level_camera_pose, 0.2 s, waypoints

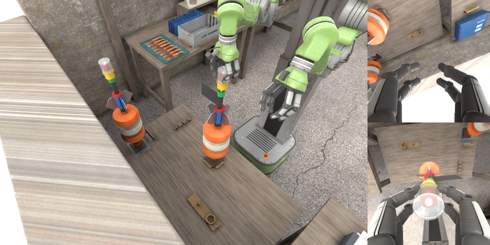R 131 543 685, 1 100 -1, -57 1 82, 31, tips 19 -23 146, 18 24 145, -18 23 145, -18 -24 146. L 264 528 466, -40 83 -39, 32 -27 -91, 35, tips 18 26 147, 18 -25 147, -18 -25 146, -18 25 146. Base. Camera 1235, -4 77 64, 100 6 0
R533636421501600499443501582031t500500500i500500500m500500500r500500500 L566632367460583461532473409035t500500500i500500500m500500500r500500500 B500500500

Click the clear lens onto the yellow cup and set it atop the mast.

R533635422501600499443501582016t499520492i501471488m501472487r501529487 L566632367459583461532473409034i500499499r500499500 B501500500
